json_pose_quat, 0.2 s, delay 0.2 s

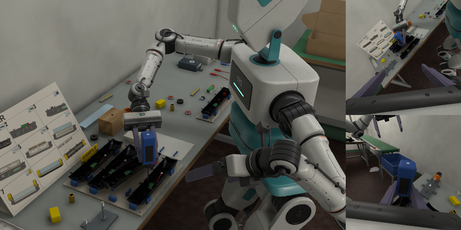R 471 90 156, -1 90 -45, 100 1 0, 42. L 349 381 288, 41 -62 -67, -91 -24 -34, 128. Base. Camera 641 1219 1009, -18 -84 -52, -98 20 3
{"right": {"position": [0.471, 0.090, 0.156], "rotation": [0.374, -0.597, -0.605, -0.370], "gripper": 0.042}, "left": {"position": [0.349, 0.381, 0.288], "rotation": [0.102, 0.679, -0.610, 0.396], "gripper": 0.128}, "base": [0.000, 0.000, 0.000]}

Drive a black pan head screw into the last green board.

{"right": {"position": [0.470, 0.090, 0.143], "rotation": [0.372, -0.603, -0.606, -0.361], "gripper": 0.032}, "left": {"position": [0.350, 0.381, 0.288], "rotation": [0.102, 0.680, -0.609, 0.395]}}
